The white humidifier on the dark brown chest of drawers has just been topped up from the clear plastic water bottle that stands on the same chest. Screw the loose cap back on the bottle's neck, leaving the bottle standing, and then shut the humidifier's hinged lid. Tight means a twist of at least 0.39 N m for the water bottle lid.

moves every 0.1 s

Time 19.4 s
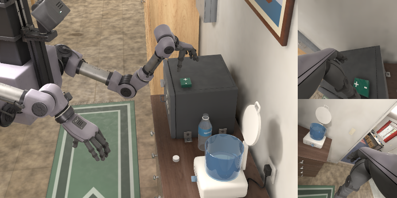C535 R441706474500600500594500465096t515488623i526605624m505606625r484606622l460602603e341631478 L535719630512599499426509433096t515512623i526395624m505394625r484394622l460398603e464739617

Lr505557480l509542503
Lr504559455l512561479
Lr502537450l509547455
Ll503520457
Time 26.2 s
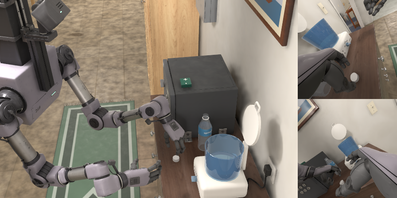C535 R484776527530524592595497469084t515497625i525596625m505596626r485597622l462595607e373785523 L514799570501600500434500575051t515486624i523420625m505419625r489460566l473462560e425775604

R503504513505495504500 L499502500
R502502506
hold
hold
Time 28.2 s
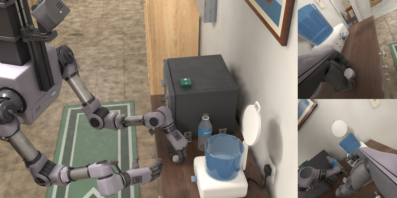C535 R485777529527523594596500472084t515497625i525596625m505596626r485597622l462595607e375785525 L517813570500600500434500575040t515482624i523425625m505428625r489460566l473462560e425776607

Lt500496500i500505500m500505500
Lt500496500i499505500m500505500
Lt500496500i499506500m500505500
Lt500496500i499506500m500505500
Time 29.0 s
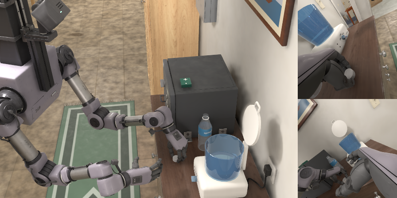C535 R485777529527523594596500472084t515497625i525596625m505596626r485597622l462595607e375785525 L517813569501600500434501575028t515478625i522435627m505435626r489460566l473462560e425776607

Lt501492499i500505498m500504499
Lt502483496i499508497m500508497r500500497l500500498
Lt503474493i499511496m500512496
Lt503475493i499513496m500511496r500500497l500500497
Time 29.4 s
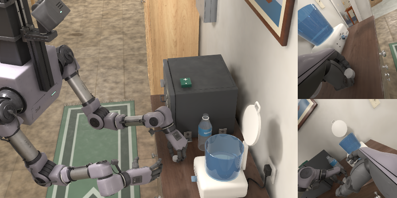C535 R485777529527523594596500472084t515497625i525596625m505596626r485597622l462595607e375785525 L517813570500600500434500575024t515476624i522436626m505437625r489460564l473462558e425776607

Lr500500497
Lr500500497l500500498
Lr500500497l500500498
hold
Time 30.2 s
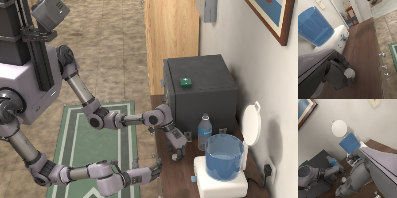C535 R485777529527523594596500472084t515497625i525596625m505596626r485597622l462595607e375785525 L516809570500600500434500575024t515476624i522436626m505437625r488459557l473462553e425776606

R500500500 L499454499
L499448499500499500500t502481495r500499499l500499499
L499445499500498501500t503479494i499512496m500509496l500499499
L499443499500497501500t503477493i499513496m500510496
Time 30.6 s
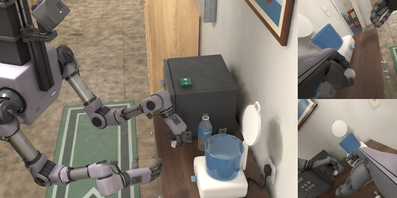C535 R485777529527523594596500472084t515497625i525596625m505596626r485597622l462595607e375785525 L516790569500600500433500574024t515476624i522436626m505437625r488458556l472461552e429772603

L500445499500495500500t503476493l500499499
L501445497500494500500
L504448495500493501500
L516455488500488500500t502479494i499512496m500508496
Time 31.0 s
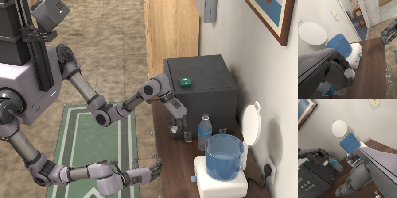C535 R485777529527523594596500472084t515497625i525596625m505596626r485597622l462595607e375785525 L517764568500600500425500567024t515475624i522436626m505437625r488457556l472460551e436764596

L526467480500484500500t502482495i499511497m500507497
L531479475500483500500
L533486475500483500500t503479494m500509496
L526493481501487500500t503477493i499513496m500510496
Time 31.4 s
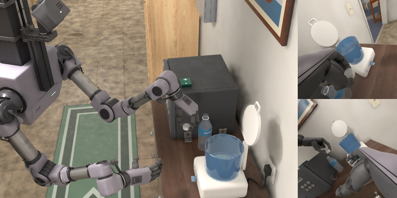C535 R485777529527523594596500472084t515497625i525596625m505596626r485597622l462595607e375785525 L528756559499600500413500549024t515475624i522436626m505437625r488457556l472460551e443751588

L517496488500491499500t503476493
L507500494500496499500
L502501498t502483496i499510497m500507498
hold
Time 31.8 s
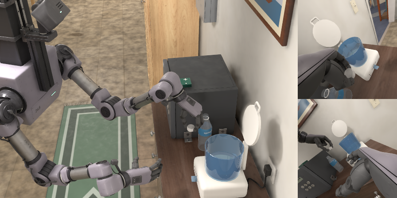C535 R485777529527523594596500472084t515497625i525596625m505596626r485597622l462595607e375785525 L533755556500600500409500542024t515475624i522436626m505437625r488457556l472460551e445747586

Lm500507497
hold
hold
hold
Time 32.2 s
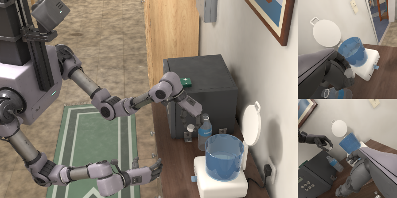C535 R485777529527523594596500472084t515497625i525596625m505596626r485597622l462595607e375785525 L533755556500600500409500542024t515476624i522436626m505437625r488457556l472460551e445747586

hold
hold
B501504500
B503515500
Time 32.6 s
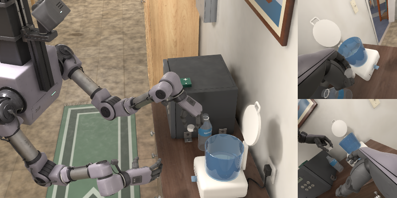C535 R485777529527523594596500472084t515497625i525596625m505596626r485597622l462595607e375785525 L533755556500600500409500542024t515476624i522436626m505437625r488457556l472460551e445747586

B506530500
B509544500
B511554500
B512557500
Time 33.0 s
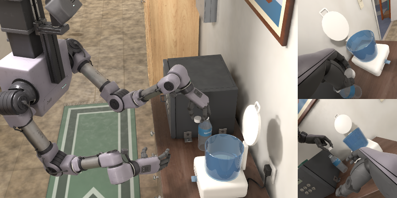C535 R494777544527523594596500472084t515497625i525596625m505596626r485597622l462595607e384785539 L542755570500600500409500542024t515476624i522436626m505437625r488457556l472460551e454747600

L500500500 B511556500
B510549500
B507536500
B504520500
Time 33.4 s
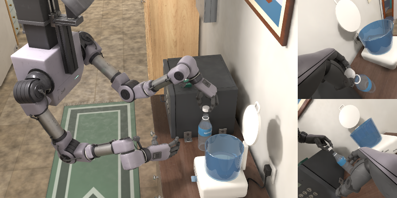C535 R506777563527522594596500472084t515497625i525596625m505596626r485597622l462595607e395785557 L554755590500600500409500542024t515476624i522436626m505437625r488457556l472460551e465747618

hold
hold
hold
hold
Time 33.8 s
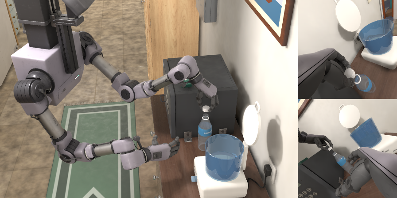C535 R506777563527523594596500472084t515497625i525596625m505596626r485597622l462595607e396785558 L554755589500600500409500542024t515476624i522436626m505437625r488457556l472460551e466747619

L501500501
hold
hold
R504500501t500501500i500499501m500499500r500499500l500499500 L500500500500496500500
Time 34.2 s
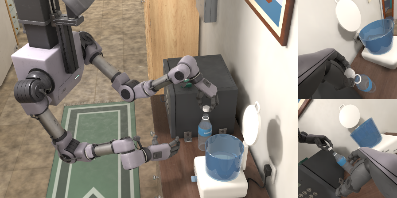C535 R506777563527523594596500472084t515497625i525596625m505596626r485597622l462595607e396785558 L554755590500600500409500542024t515476624i522436626m505437625r488457556l472460551e466747620

R510501503t500503501i500497501 L500500500500490500500
R519502506499500500500t500511501i499493501m500497500 L500500500500482500500
R528502508t500501500i500501500m500499500 L500500500500474500500
R535503511498500501500t500510501i500497501m500497500 L500499500500468500500t501481495
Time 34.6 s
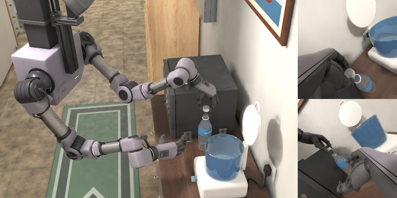C535 R515778566527523593596500472076t515503625i525593626m505594626r485596622l462594607e403782560 L554755590500600500401500512024t515476624i522436626m505437625r488457556l472460551e464746616

R538504512498500501500t500495499i500503499m500501500l500498501 L500499500500466500500t501479494i499512496m500508497
R540504512498500501500t500495499i500502499 L500499501500466500500t502477493i499513496m500509496
R541504512498501501500m500502500 L499500501501466500500t503476493m500510496
R541503513498501500500l500501500 L500500500501466500500
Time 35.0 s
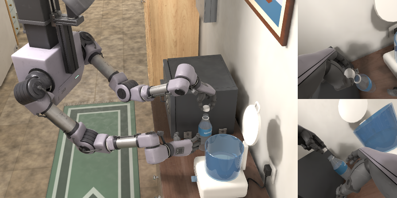C535 R532780571526526593596500473081t515499625i525595625m505595626r485596622l462593608e417774561 L554755590500600500407500463024t514475624i522436626m505437625r488457556l472460551e463741612

R540504513497501500500 L500499500500465500500
R537504511 L500499500500467499500
R532503509498501501500 L500500500500470499500
R522502506 L499500501500478500500
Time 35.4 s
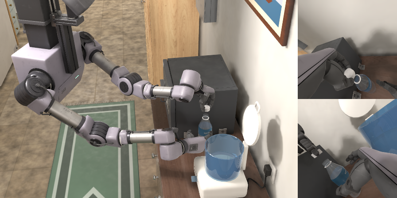C535 R547781576526529592596500472081t515499624i525595625m505595626r485596622l462594607e431763560 L554755590501600500433501425024t515475624i522436626m505437625r488457556l472460551e467730609

R514501504 L500499501500486500500
L499500500500493500500t503479494i499512496m500508496
Lt502483495i499510497m500507497
R500500500 L500500500
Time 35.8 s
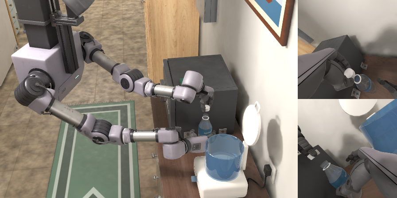C535 R549781576527529592596500472081t515499624i525595625m505595626r485596622l462594607e434759559 L553754590501600501441501420024t515476624i522436626m505437625r488457556l472460551e469725609

Lm500507498
hold
hold
hold
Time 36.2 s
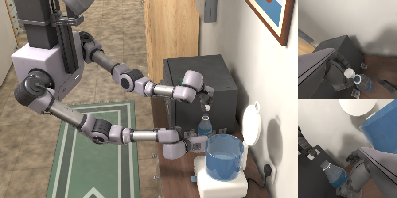C535 R549781576527529592596500472081t515499624i525595625m505595626r485596622l462594607e434759559 L554754591501600500440501420024t515476624i522436626m505437625r488457556l472460551e469725609

L500500499
L499500499
L499500499
hold
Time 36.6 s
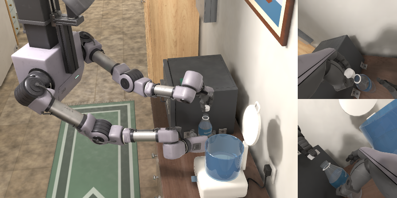C535 R549781576527529592596500472081t515499624i525595625m505595626r485596622l462594607e434759559 L553754590501600500440501420024t515476624i522436626m505437625r488457556l472460551e469726609

hold
hold
R502502504
R503504510501500500500
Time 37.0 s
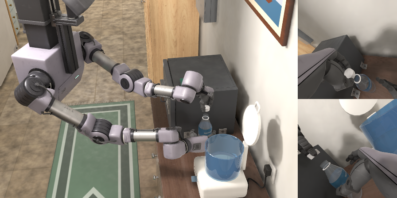C535 R549782577527529592596500472081t515499624i525595625m505595626r485596622l462594607e434759559 L553754590501600500440501420024t515476624i522436626m505437625r488457556l472460551e469725609

R505506518502500499500 L500500500500501501500t503482496m500507497
R506507523503500499500
R506508524503500499500 L500500500500501500500
R506508523503500499500 L499500500
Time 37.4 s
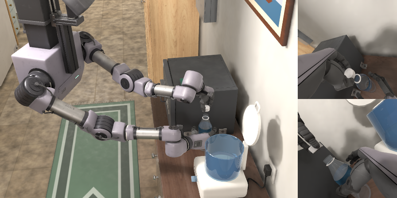C535 R552784585527525593596500472081t515499624i525595625m505595626r485596622l462594607e437756562 L553754590500600500439500421024t515476624i522436626m505437625r488457556l472460551e469725609

R505507519
R504505513501500500500
R502503507
hold
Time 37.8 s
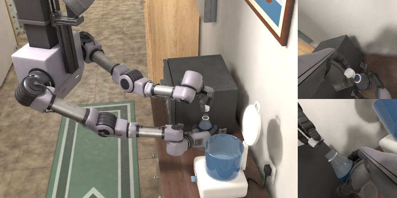C535 R553787592527523594596500472081t515499624i525595625m505595626r485596622l462594607e440752562 L553754590500600500439500421024t516476624i522436626m505437625r488457556l472460551e469726609

hold
Rt500501500i500498500m500499500r500498500l500499501
Rt500505500i499495500m500495500r500495500l501496502
Ri499495500l501497501
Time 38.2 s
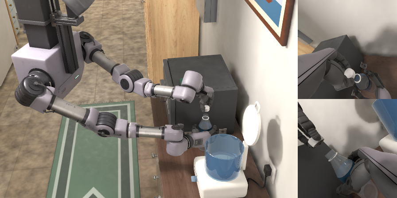C535 R553787592527523593596500472075t515502625i525592625m505592626r485592622l463592608e440752562 L553754590500600500439500421024t516476624i522436626m505437625r488457556l472460551e469726609

Rt500504500i499495500m500495500r500495500
Rt500504500i499495500m500495500r500495500l501497501
Rt500504500i499495500m500495500r500495500l501496500
Rt500504500i500495500m500495500r500495500l501496500
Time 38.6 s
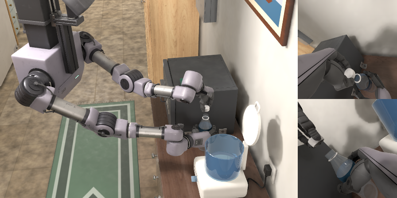C535 R553787592527523593596500472064t515506625i524585625m505586626r486587622l464584611e439752562 L553754590500600500439500421024t516476624i522436626m505437625r488457556l472460551e469726609

Rt500504500i500495500m500495500r500495500l500498499
Rt500504500i500495500m500495500r500495500l500502498
Rt500504500i500495500m500495500r500495500
Rt500499500i500495500m500495500r500499500
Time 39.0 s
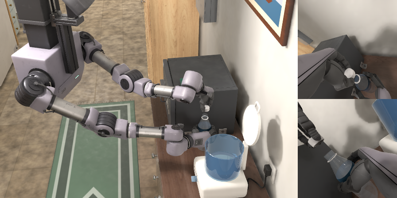C535 R553787592527523593596500472057t515509625i523580625m505581626r486582622l465582610e439752562 L553754590500600500439500421024t516476624i522436626m505437625r488457556l472460551e469726609

Ri500495500m500500499r500501500l500498499
Rt500501500i500499500m500499500r500499500l501494500
Rt501519498i500494499m500496499r500498500l502492500
Rt502537493i499485497m500490498r500496500l501494500
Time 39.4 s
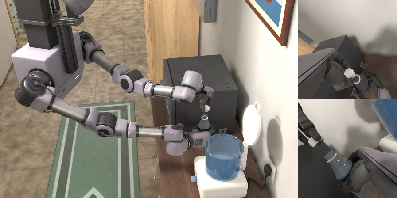C535 R553787592527523593596500472054t515510624i523577625m505580625r486581622l466577609e439752562 L553754590500600500439500421024t516476624i522436626m505437625r488457556l472460551e469726609

Rt504547487i498477495m500487497r500494499
Rm500487497r500493499l500496500 L500501500
Rt503545486i498474494m500484496l500496500 L500506500
Rm500484496r501493499l500495500 L500512500
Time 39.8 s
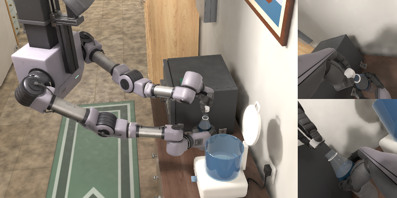C535 R553787592527523593596500472048t516513624i523576625m505578625r486579621l466576609e439752562 L553756590500600500439500421024t516476624i522436626m505437625r488457556l472460551e469727609

Rl500496500 L500515500t501482495
Rl500496500 L500515500
L500510500
hold
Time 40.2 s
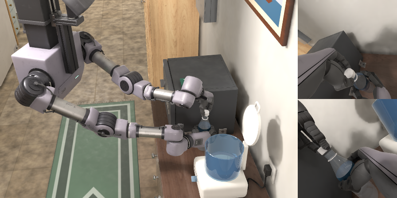C535 R553787592527523593596500472048t516513625i523575625m505577625r486579621l466575609e439752562 L553761590500600501439500421024t515476624i522436626m505437625r488457556l472460551e468729609

hold
hold
L499500501
Ri498477494m500487497r500494499l499496500 L498501501
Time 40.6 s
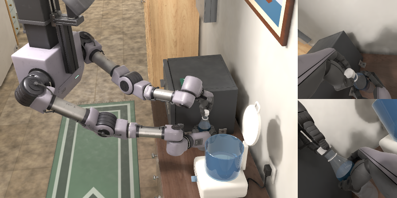C535 R553787592527523593596500472048t516513625i523575625m505577625r486578621l466575609e439752562 L553761590500600500439500421024t515476624i522436626m505437625r488457556l472460551e468729609

Rl499496500 L498502501
Rl499496500 L499503500
Rl499496500 L500504500
Rl499496500 L500504500
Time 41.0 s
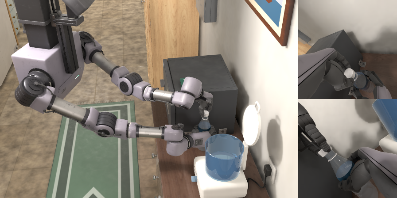C535 R553787592527523593596500472048t516513625i523575625m505577625r486578621l466575609e439752562 L553762590500600500439500421024t515476624i522436626m505437625r488457556l472460551e467730609

Rt502545485l499496500 L500504500
Rl499496500 L500506500t502481495m500508497
Rl499496500 L499507500t503479495i499511497
Rm500486496l499496500 L499508500t503476493i499512496m500509496
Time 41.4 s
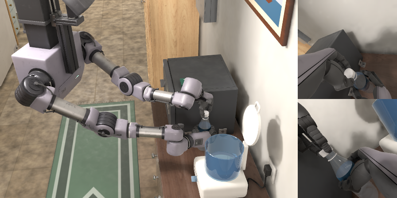C535 R553787592527523594596500472048t516513624i523575625m505577625r486578621l466575609e440752562 L553763591501600501439501421024t515476624i522436626m505438625r488457556l472460551e467731609

Rl499496500 Lt503475492
Rl499496500
Rl499496500 L498507500t503475493m500508498
Rl499496500 L498507500499501501500
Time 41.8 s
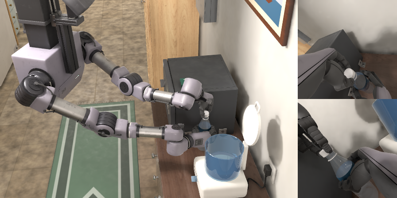C535 R553787592527523594596500472048t516513624i523575625m505577625r486578621l466575609e440752562 L553763591501600501439501421024t515476624i522437625m505439624r488457556l472460551e467731609

Rl499496500
Rl498496500
Rl498496500
Rl498496500 L498505501
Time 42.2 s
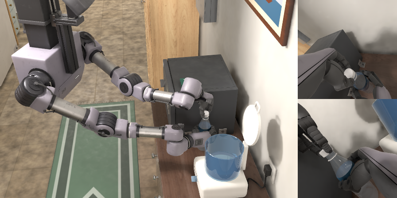C535 R553787592527523594596500472048t516513624i523575625m505577625r486578621l466575609e440752562 L553763590501600500439501421024t515476624i522437625m505439624r488457556l472460551e467732610

Rr500494500l498496500 L499502501
Rl498496500 L500502502
Rl498496500 L502502502
Rl498496500 L502502502t503479494i499511497m500508497
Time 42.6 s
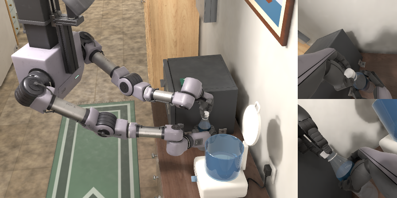C535 R553787592527523593596500472048t516513624i523575625m505577625r486579622l466575609e440752562 L553764591500600500438500421024t515476624i522436625m505438625r488457556l472460551e467731610

Rr500493499l498496500 L501502501t502482495i499509497m500506497
Rl498496500 L500504500
Rl498496500 L499504500
Rl498496500 L499502499i499509498
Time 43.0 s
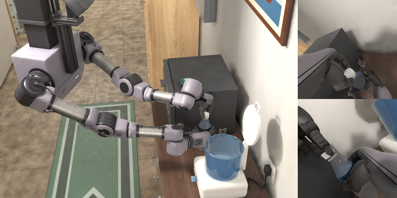C535 R553787592527523593596500472048t516513624i523575625m505577625r486578622l466575609e440752562 L553765591500600500438500421024t515475624i522436625m505438625r488457556l472460551e467732610

Rl498496500 L499500499t503480494i499511497m500507497
Rl497496500 L499501499t503483496i499510498m500506498
Rl497496500
Rl497496500 Li499510497
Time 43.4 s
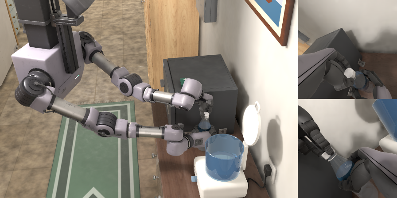C535 R553787592527523593596500472048t516513624i523575625m505577625r486578622l466575609e440752562 L553765591500600500438500421024t515475624i522435626m505437625r488457556l472460551e467732610

Rl497496500 Lt502480494i499511496m500508497
Rl497496500 L500501500500501500500
Rl497496500 L500501500500510500500t503477493i499512496
Rl497496500 L499500499500521500500i499513496m500509496
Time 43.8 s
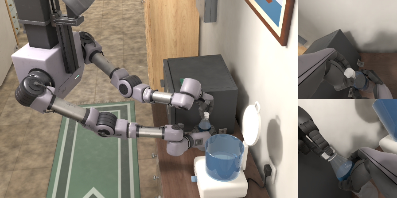C535 R553787592527523593596500472048t516513624i523575625m505577625r486578622l466575609e440752562 L553765591500600500431500428023t516475624i522435626m505438625r488457556l472460551e466734610

Rl497496500 L499500499500535500500t503474492i499515496m500510496
Rl497496500 L500501499500547500500t503472490i499517495m500512495
Rl497496500 L500501500500552500500t502475492i499515495m500510496
R500500501l497496500 L499501500500553500500t502472490i499517494m500512495
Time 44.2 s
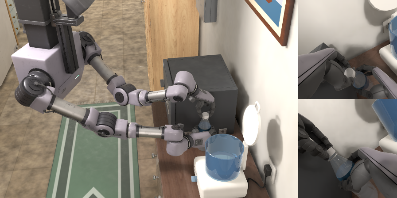C535 R553787591527523593596500472048t516513624i523575625m505577625r486578622l466575609e439752562 L553765590500600500401500485023t516474624i522435626m505438625r488457556l472460551e460748613

Rl497496500 L499501500500553500500t503469488i499519493m500513494
Rt502545485i499477494l496496500 L499501500500553500500t503469489
Ri499478494m500487497l496496500 L499500500500552500500
Ri499478494l496496500 L499500499500554500500
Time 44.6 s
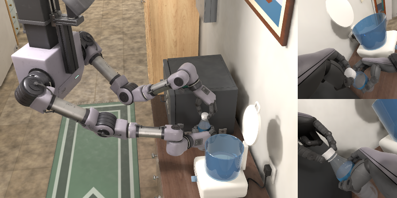C535 R553787592527523593596500472048t515512624i523574625m505576625r486578622l466575609e439752562 L553765590500600500413500550023t515474624i522435626m505438625r488457556l472460551e463753622

Ri499478494l496496500 L499500500500554500500
Ri499478494l496496500 L499501500500552501500
Ri499479494l496496500 L499501501500552501500
Ri499479494l496496500 L499500501500551501500
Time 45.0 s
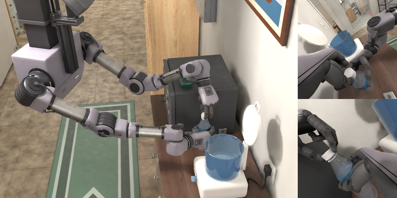C535 R553786592527523593596500472048t515512624i523574625m505576625r486578622l466575609e439752562 L552765590501600500482500598023t515474624i522435626m505438625r488457556l472460551e475744632

Ri499479494l496496500 L499500501500542501500
Ri499479494l496496500 L499500501500529501500
Ri499479494l496496500 L499500501500516501500
Ri499479494l495496500
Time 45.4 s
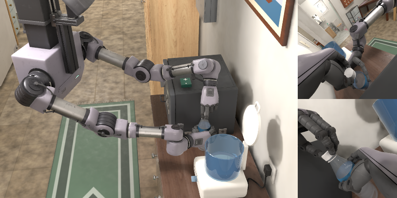C535 R553786592527523593596500472048t514512624i523574625m505576625r486578622l466575609e439752562 L552765590500600500519500598023t515474624i522435626m505438625r488457556l472460551e483728633

Rt504546485l495496500
Rl495496500
Ri499479495l495496500 Lt503476493i499514496m500510496
Ri499479495l495496500 Lt501492498i500505499m500504499
